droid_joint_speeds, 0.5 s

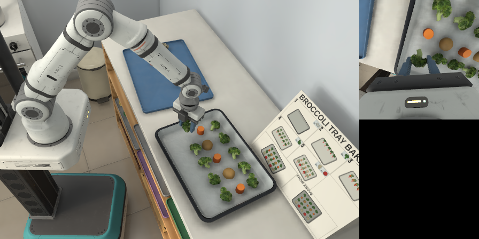R joints -4 33 107 0 41 -50, 577 33 79, 0 1 -100, 80 -60 0, 40. Torso joints 534. Base. Camera 514 -705 1030, 3 63 -78, 100 0 4

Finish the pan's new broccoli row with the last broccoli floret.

[0.02, 0.04, 0.01, 0.00, -0.06, -0.02, 0.67, 0.000, 0.000, 0.000, 0.000]
